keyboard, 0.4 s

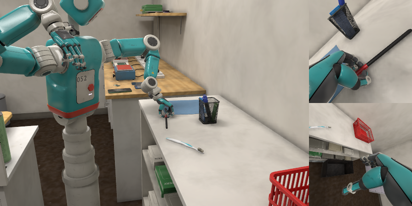R -214 120 680, 0 100 0, 83 0 -56, 63, tips 10 -8 81, 14 69 82, 3 70 83, -8 70 80, -19 69 68. L 52 411 1032, -2 94 -34, -100 0 5, 5, tips 12 -18 71, 12 -36 73, 4 -29 49, -7 -27 43, -14 -26 39. Camera 409, 0 32 95, 100 0 0

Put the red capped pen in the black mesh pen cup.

L> x5 thumb 2 -11 -2 index 3 7 -5 middle 0 0 -1 ring 0 0 -2
